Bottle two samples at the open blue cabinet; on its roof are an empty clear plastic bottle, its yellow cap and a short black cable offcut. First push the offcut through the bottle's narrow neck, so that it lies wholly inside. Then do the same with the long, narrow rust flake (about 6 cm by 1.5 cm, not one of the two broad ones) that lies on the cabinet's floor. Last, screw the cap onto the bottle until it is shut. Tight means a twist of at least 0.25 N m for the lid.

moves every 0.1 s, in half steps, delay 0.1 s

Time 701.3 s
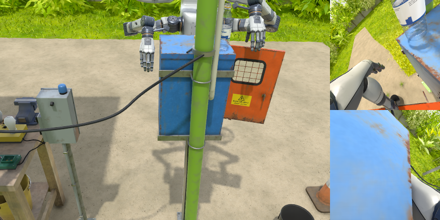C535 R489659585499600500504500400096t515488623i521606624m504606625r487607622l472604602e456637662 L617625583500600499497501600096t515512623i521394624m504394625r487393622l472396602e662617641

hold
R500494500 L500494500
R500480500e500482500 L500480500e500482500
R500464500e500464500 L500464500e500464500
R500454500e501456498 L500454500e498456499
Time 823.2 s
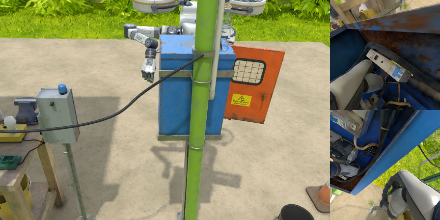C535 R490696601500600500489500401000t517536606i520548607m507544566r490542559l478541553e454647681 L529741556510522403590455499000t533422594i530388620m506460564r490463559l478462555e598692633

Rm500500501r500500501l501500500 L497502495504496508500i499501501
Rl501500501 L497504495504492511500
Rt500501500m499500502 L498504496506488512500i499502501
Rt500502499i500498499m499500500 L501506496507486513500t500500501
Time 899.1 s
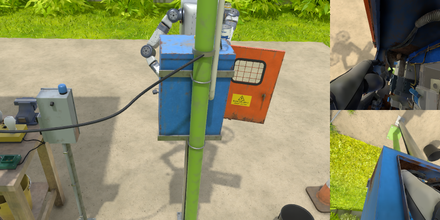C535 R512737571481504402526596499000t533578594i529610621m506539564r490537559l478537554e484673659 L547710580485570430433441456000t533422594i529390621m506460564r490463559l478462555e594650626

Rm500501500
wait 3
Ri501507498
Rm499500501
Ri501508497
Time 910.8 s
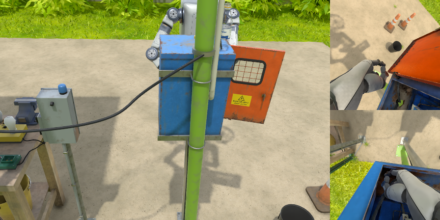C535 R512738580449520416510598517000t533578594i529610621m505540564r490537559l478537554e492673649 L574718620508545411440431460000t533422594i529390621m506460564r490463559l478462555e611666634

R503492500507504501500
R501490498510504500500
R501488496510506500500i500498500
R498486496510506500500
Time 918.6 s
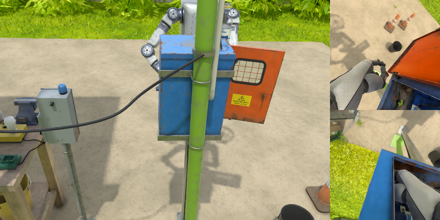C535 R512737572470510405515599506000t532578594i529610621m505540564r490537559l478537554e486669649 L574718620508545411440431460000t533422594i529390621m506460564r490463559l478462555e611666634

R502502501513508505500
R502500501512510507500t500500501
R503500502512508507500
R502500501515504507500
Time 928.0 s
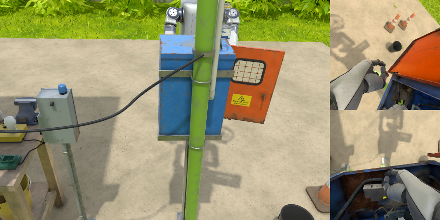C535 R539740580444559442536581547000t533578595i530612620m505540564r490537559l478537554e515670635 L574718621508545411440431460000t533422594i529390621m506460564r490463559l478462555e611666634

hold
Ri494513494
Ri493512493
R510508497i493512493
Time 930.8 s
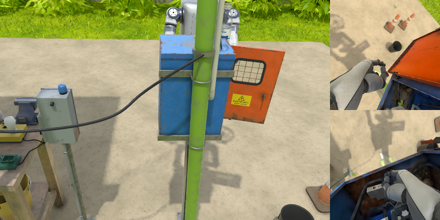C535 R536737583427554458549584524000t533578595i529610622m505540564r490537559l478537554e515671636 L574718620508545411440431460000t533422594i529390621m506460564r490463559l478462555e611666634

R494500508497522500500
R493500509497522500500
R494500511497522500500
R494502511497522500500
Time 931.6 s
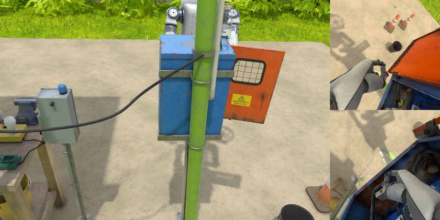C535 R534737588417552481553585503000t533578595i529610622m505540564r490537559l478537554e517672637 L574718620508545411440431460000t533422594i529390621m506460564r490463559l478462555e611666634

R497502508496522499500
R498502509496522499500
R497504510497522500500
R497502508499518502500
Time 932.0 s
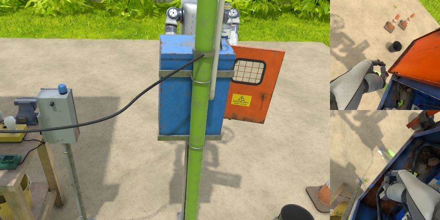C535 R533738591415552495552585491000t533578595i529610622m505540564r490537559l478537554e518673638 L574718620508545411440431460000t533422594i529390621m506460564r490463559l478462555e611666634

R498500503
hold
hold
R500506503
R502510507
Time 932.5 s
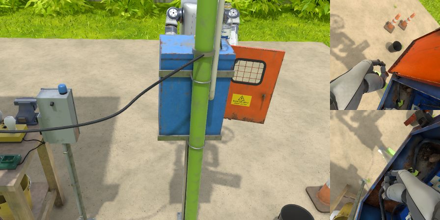C535 R533738591414552496552585490000t533578595i529610622m505540564r490537559l478537554e518673638 L574718620508545411440431460000t533422594i529390621m506460564r490463559l478462555e611666634

R508508506
R513504500
R515502497498500499500i500501499
R514500495496500499500
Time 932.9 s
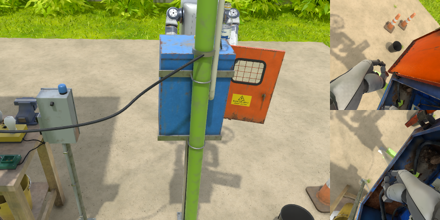C535 R535739592414552496552585490000t533578595i529609622m505540564r490537559l478537554e520673638 L574718620508545411440431460000t533422594i529390621m506460564r490463559l478462555e611666634

R511500493496500499500
R509500492496498499500
R510500490494498501500
R509500489493498499500
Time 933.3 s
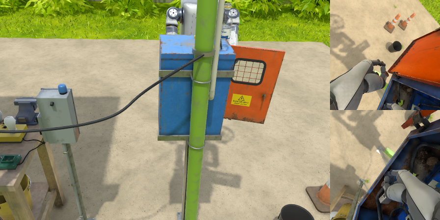C535 R537739590415552494552584487000t533578595i529609621m505540564r490537559l478537554e522673637 L574718620508545411440431460000t533422594i529390621m506460564r490463559l478462555e611666634

R506500489493498499500
R503502492494498501500
hold
Ri499502499
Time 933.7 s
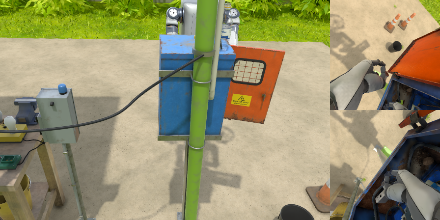C535 R538739588415552490552584484000t533578595i529609621m505540564r490537559l478537554e522673637 L574718620508545411440431460000t533422594i529390621m506460564r490463559l478462555e611666634

R500500497498500499500
hold
R500500500500500500500
Ri500501500
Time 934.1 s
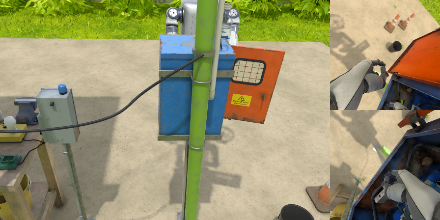C535 R538739588415552490553583484000t533578595i529610621m505540564r490537559l478537554e522673637 L574718620508545411440431460000t533422594i529390621m506460564r490463559l478462555e611666634

R502502501492500497500
R503502500486498492500
R503502500485498490500i500502500
R503500500486500492500
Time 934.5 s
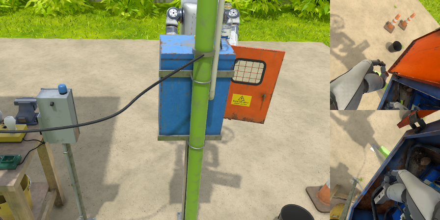C535 R539740588418555485557579478000t533578595i529609622m505540564r490537559l478537554e518675640 L574718620508545411440431460000t533422594i529390621m506460564r490463559l478462555e611666634

R498498503491500493500
R489494507495500493500i500502499
R484488510497502490500i501500500e458500508
R483482515498504486500i500499500
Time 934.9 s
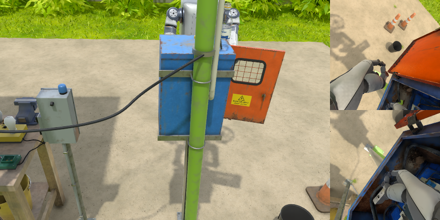C535 R538739589421559482561575474000t533578595i529611621m505540564r490537559l478537554e511676642 L574718620508545411440431460000t533422594i529390621m506460564r490463559l478462555e611666634

R485480513498504483500
R489482511498504480500
R493486509498504480500
R494488508498504480500
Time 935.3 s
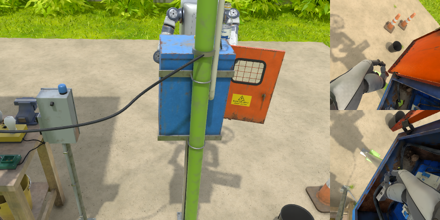C535 R536735592429569483570565471000t533578595i529610621m505540564r490537559l478537554e501676646 L574718620508545411440431460000t533422594i529390621m506460564r490463559l478462555e611666634

R495488506496504479500
R497490508499504479500
R501494506499504479500
R503496502498504480500
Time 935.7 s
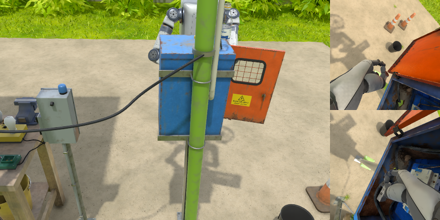C535 R535734594441579484579553468000t533578595i529610621m505540564r490537559l478537554e495675650 L574718620508545411440431460000t533422594i529390621m506460564r490463559l478462555e611666634

R506498502496504479500
R506500502496504479500
R506500502498504480500
R506500502498504480500
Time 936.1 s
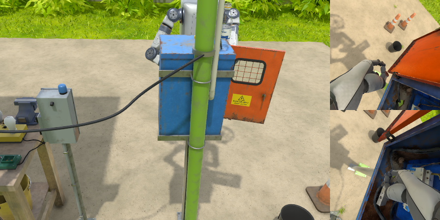C535 R537734595453587483585539465000t533578595i529610621m505540564r490537559l478537554e491675654 L574718620508545411440431460000t533422594i529390621m506460564r490463559l478462555e611666634

R509502502496504479500
R509506502496504479500
R512512501498504480500
R512514501498504480500
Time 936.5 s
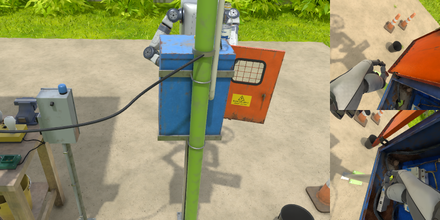C535 R540735595467593483589524461000t533578595i529610621m505540564r490537559l478537554e488676658 L574718620508545411440431460000t533422594i529390621m506460564r490463559l478462555e611666634

R513516500499504479500
R513516500497504478500
R513518500496504479500
R511516499496504482500
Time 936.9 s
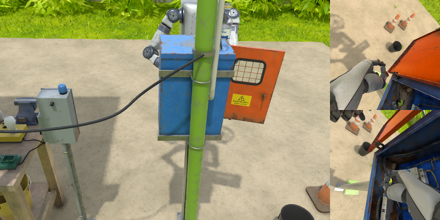C535 R544739595483597482590507458000t533578595i529610621m505540564r490537559l478537554e487677662 L574718620508545411440431460000t533422594i529390621m506460564r490463559l478462555e611666634

R507510501499502489500
hold
R500500500
hold
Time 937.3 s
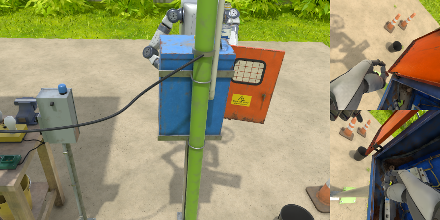C535 R545740595488597481590503457000t533578595i529610621m505540564r490537559l478537554e487677663 L574718620508545411440431460000t533422594i529390621m506460564r490463559l478462555e611666634

hold
Rt500493508i498499501m500500501
Rt497472524i494498502m501500503r500501501
Rt490436532i490496503m501502507r500501503l501500501
Rt488427523m501501507r500502506l501501503
Rt486437507i493497501
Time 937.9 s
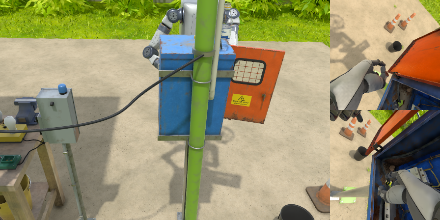C535 R545740595488597481590503457034t525525627i520607624m506542570r490538561l478538555e487677662 L574718620508545411440431460000t533422594i529390621m506460564r490463559l478462555e611666634

Rt490464497i496499500m500502504l501500502
Rt494482496m500502503r500501502l500500502
hold
Rt499507500i499495501l500501502
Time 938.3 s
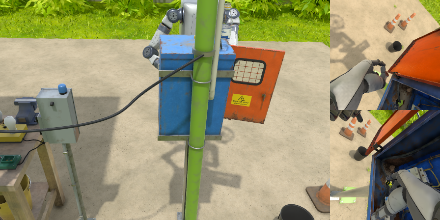C535 R545740595488597481590503457071t516489623i516605624m506543574r490540565l478538559e487677662 L574718620508545411440431460000t533422594i529390621m506460564r490463559l478462555e611666634

Rt499515500i499489502
Rt500515498i500487501
Rt500512493i500487495
Rt501512486i500489491
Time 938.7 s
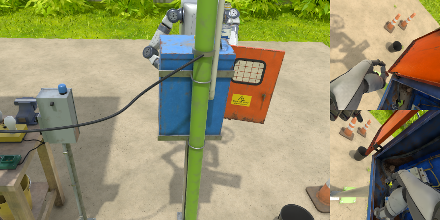C535 R545740595488597481590503457047t515506622i515591625m506543574r490540566l478539560e487677662 L574718620508545411440431460000t533422594i529390621m506460564r490463559l478462555e611666634

Rt501510485i501487483
Rt501511489i501489487
Rt501512494i501490491
Ri501491498
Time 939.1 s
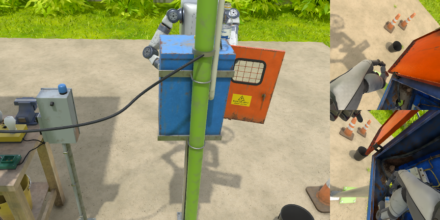C535 R545740595488597481590503457025t517520607i516575608m506543574r490540566l478539560e487677662 L574718620508545411440431460000t533422594i529390621m506460564r490463559l478462555e611666634

Rt499501499i500497499m500500499
Rt500499500i501496500m499500500
Rt500499500m500500501
Ri500497500m500500501
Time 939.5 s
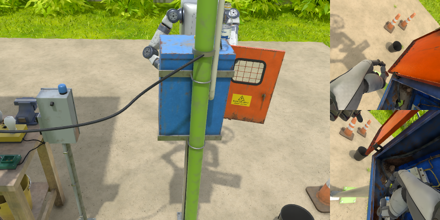C535 R545740595488597481590503457019t517523606i517569608m506543574r490540566l478539560e487677662 L574718620508545411440431460000t533422594i529390621m506460564r490463559l478462555e611666634

hold
Rt500504500i500496499m500500497r500501498l501501498
Rt500501500i500499500m500500499r500500501l501500500
Rt500503499i500497499m500500498r500500499l500500499
Rt500501500i500502500m500500502r500500501l500500501
hold
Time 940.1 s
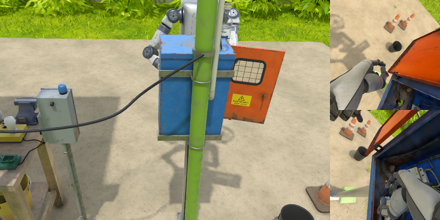C535 R545740595488597481590503457014t517526606i517567607m506543573r490540565l479539559e487677662 L574718620508545411440431460000t533422594i529390621m506460564r490463559l478462555e611666634

hold
R509510492496500502500
R515520484492502504500
R519526479489502504500
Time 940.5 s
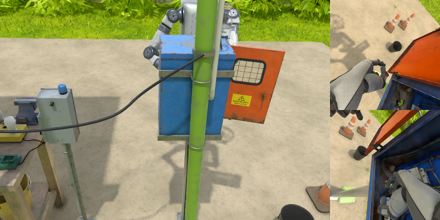C535 R547743593486596477590503456015t517526606i517569607m506543575r490540566l479539559e490678662 L574718620508545411440431460000t533422594i529390621m506460564r490463559l478462555e611666634

R520528478489504504500
R517530478491504505500
R513530480492504504500
R510530485493502502500
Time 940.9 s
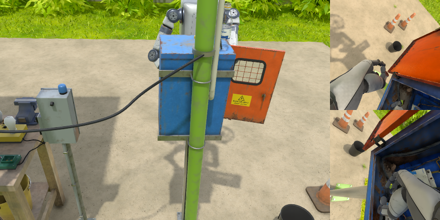C535 R550749588483594472589503454015t517526606i517569607m506543575r490540566l479539559e498681661 L574718620508545411440431460000t533422594i529390621m506460564r490463559l478462555e611666634

R506528489496502502500
R502524494
R501518496499502502500
R500510497
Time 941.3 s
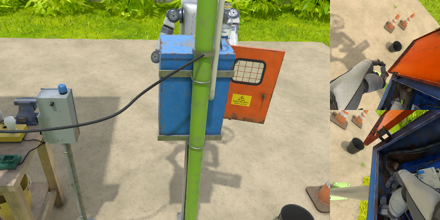C535 R551754586481594470588503453015t517526606i517569607m506543575r490540566l479539559e502682660 L574718620508545411440431460000t533422594i529390621m506460564r490463559l478462555e611666634

hold
hold
R500506500504500498500
R500510500509502495500
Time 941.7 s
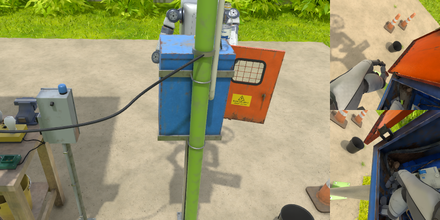C535 R551755586481594471588503453015t517526606i517569607m506543575r490540566l479539559e502682659 L574718620508545411440431460000t533422594i529390621m506460564r490463559l478462555e611666634

R500510500511502493500
R498508499507502495500
R498504499504502498500
hold
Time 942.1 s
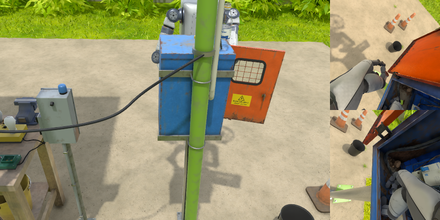C535 R551757586484596477587502451015t517526606i517568607m506543575r490540566l479539559e502681657 L574718620508545411440431460000t533422594i529390621m506460564r490463559l478462555e611666634

hold
R502506501i499499501
R502508504
hold
hold
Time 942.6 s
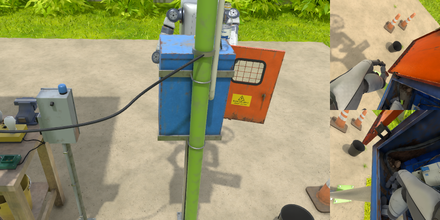C535 R551757586485596477587502451014t517526606i517567607m506543575r490540566l479539559e502681657 L574718620508545411440431460000t533422594i529390621m506460564r490463559l478462555e611666634

Rt500505500i500496501
hold
hold
Rt501502500i501495500
hold
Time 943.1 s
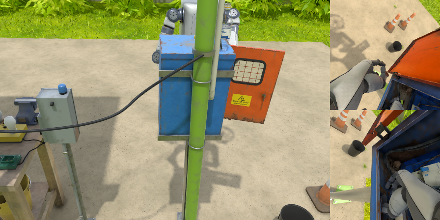C535 R551757586485596477587502451008t517531606i518564607m506543575r490540566l479539559e502681657 L574718620508545411440431460000t533422594i529390621m506460564r490463559l478462555e611666634

Rt500497500
Rt500496500i500496501
Ri500496501
Ri500496501
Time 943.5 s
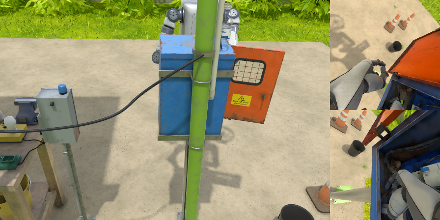C535 R551756586485596477587502451010t517528606i518561607m506543575r490540566l479539559e502681657 L574718620508545411440431460000t533422594i529390621m506460564r490463559l478462555e611666634

Ri501495500
hold
Ri501496500
Ri500496501
Ri500496501
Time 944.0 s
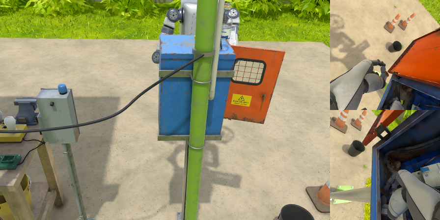C535 R551756586485596477587502451008t518528606i519558607m506543575r490540566l479539559e502681657 L574718620508545411440431460000t533422594i529390621m506460564r490463559l478462555e611666634

Ri500496500
Ri501495500
hold
hold
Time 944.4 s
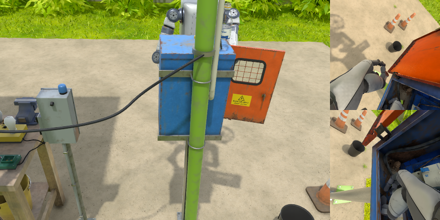C535 R552756586485596476587502451006t518527606i519554608m506543575r490540566l479539559e502681657 L574718620508545411440431460000t533422594i529390621m506460564r490463559l478462555e611666634

Rt500501500i500499500
Rt500504499i500498499m500500498r500500499l500500499
Rt500505499i500497499m500500497r500500497l500500497
Rl501500497
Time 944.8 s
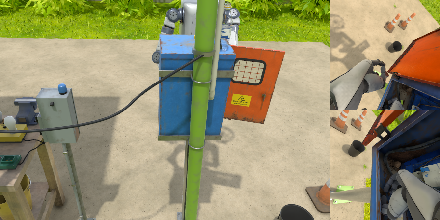C535 R551756586485596477587502451005t517529606i519555608m506543573r490540565l479539558e502681657 L574718620508545411440431460000t533422594i529390621m506460564r490463559l478462555e611666634

Ri501496498m500500497r500500497
Rt501502499m500500497r500500497l501501498
Rm500500497l500500498
R499508502
R499502502500500500500t500501499m500500497r500500497l500500498
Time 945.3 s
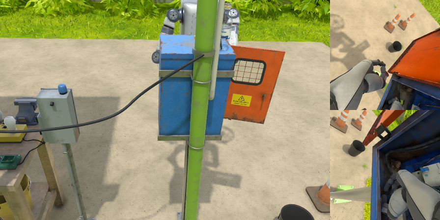C535 R551756586484596477587502451004t517531607i519556608m506544569r490540561l479540555e502681657 L574718620508545411440431460000t533422594i529390621m506460564r490463559l478462555e611666634

R497496500499500502500
R497492500498500503500i501494498m500500497r500501498l500501498
R500486500496500502500t500502499m500501498
R501484498t500503499i500498500r499502499l500501499
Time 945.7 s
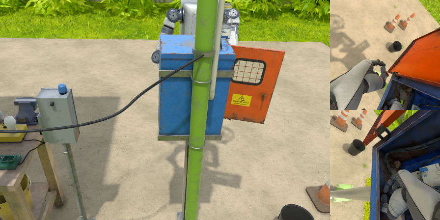C535 R551755586483595475587503451000t517532606i520550606m506544566r491541558l479540553e502682658 L574718620508545411440431460000t533422594i529390621m506460564r490463559l478462555e611666634

R500490497497500500500t500504501i499500502m500500509r500499508l500499507
R500496500t500504501i499501502
Rt500504501r500499507
R500500500t500505500
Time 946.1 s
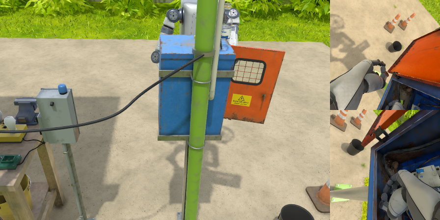C535 R551753586483595474587502451000t518536606i519551608m506543574r490540566l478539559e501682659 L574718620508545411440431460000t533422594i529390621m506460564r490463559l478462555e611666634

Rt500505500
Rt500505500
R500500500t500491500i499513500
Rt500488501i498514499
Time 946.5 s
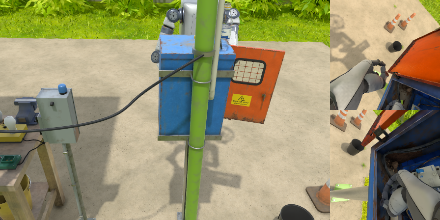C535 R551753586483595474587502451000t517539607i519554608m506544574r490540566l478539560e501682659 L574718620508545411440431460000t533422594i529390621m506460564r490463559l478462555e611666634

Rt500488501
Rt500494500
Rt500498499
hold
